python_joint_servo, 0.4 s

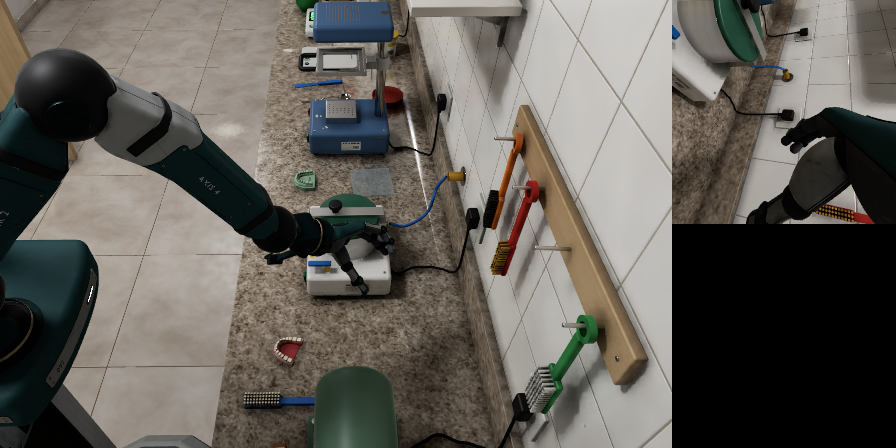R joints -21 37 114 -27 -54, 642 199 278, 61 -29 -74, 48 87 6, 84, tips 15 -3 125, 21 96 125, 4 96 125. Torso joints 884. Camera 570 -407 1032, 0 69 -72, 100 -1 -1
arm.servo_j([-0.359, 0.641, 1.993, -0.475, -0.944])
arm.gripper.move(0.084)
arm.move_thumb(0.015, -0.003, 0.125)
arm.move_index(0.021, 0.096, 0.125)
arm.move_middle(0.004, 0.096, 0.125)
torso.move(0.884)

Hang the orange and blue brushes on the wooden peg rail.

arm.servo_j([-0.288, 0.608, 2.227, -0.531, -0.508])
arm.gripper.move(0.083)
